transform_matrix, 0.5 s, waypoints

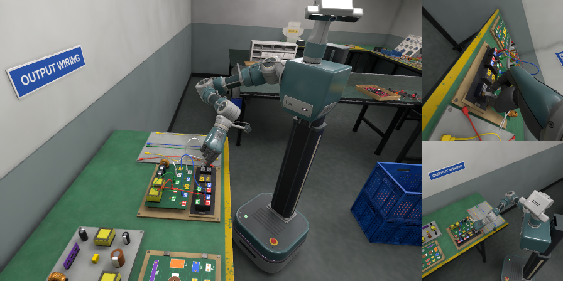R 485 -88 864, 33 -21 -92, 71 70 9, 0, tips 15 36 124, 16 56 126, 7 45 63, -10 43 56, -22 42 51. Base. Camera 942 457 1425, -55 -64 -54, -78 62 5
matrix: -0.628 0.706 0.327 0.485 0.678 0.703 -0.215 -0.088 -0.381 0.087 -0.920 0.864; gripper: 0.000; thumb: 0.015 0.036 0.124; index: 0.016 0.056 0.126; middle: 0.007 0.045 0.063; ring: -0.010 0.043 0.056; little: -0.022 0.042 0.051
base: 0.000 0.000 0.000

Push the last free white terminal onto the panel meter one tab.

matrix: -0.679 0.728 0.098 0.481 0.731 0.682 -0.002 -0.085 -0.068 0.070 -0.995 0.866; gripper: 0.001; thumb: 0.017 0.048 0.120; index: 0.018 0.044 0.120; little: -0.022 0.042 0.050
